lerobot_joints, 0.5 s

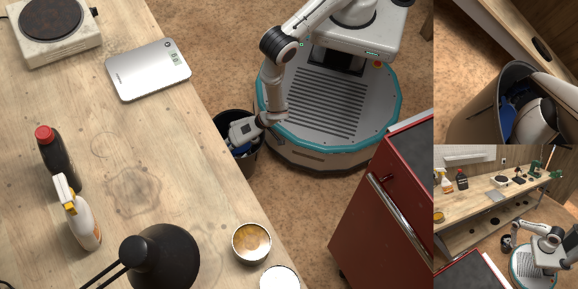R joints 33 103 89 41 -56 8, 371 -281 179, -13 -10 -99, 60 -80 1, 118, tips 21 -3 177, 34 135 179, 8 138 178, -14 58 87, -31 56 79. Torso joints 375. Camera 1459 8 2148, -47 -17 -86, -33 94 -1
{"j1.pos": 33.1, "j2.pos": 102.7, "j3.pos": 88.7, "j4.pos": 41.1, "j5.pos": -56.5, "j6.pos": 7.8, "grip.pos": 87, "thumb_x.pos": 21.4, "thumb_y.pos": -3.1, "thumb_z.pos": 176.7, "index_x.pos": 33.9, "index_y.pos": 134.5, "index_z.pos": 178.5, "middle_x.pos": 8.5, "middle_y.pos": 138.4, "middle_z.pos": 178.0, "ring_x.pos": -13.8, "ring_y.pos": 58.1, "ring_z.pos": 86.6, "little_x.pos": -30.9, "little_y.pos": 56.1, "little_z.pos": 79.1, "t1.pos": 375.2}

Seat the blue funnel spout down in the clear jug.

{"j1.pos": 34.7, "j2.pos": 94.8, "j3.pos": 98.5, "j4.pos": 38.3, "j5.pos": -58.5, "j6.pos": 10.9, "grip.pos": 85, "thumb_x.pos": 21.4, "thumb_y.pos": -3.0, "thumb_z.pos": 176.8, "index_x.pos": 33.8, "index_y.pos": 135.0, "index_z.pos": 178.5, "middle_x.pos": 8.5, "middle_y.pos": 135.5, "middle_z.pos": 178.0, "ring_x.pos": -13.7, "ring_y.pos": 56.4, "ring_z.pos": 93.6, "little_x.pos": -30.5, "little_y.pos": 56.0, "little_z.pos": 82.9, "t1.pos": 375.3}
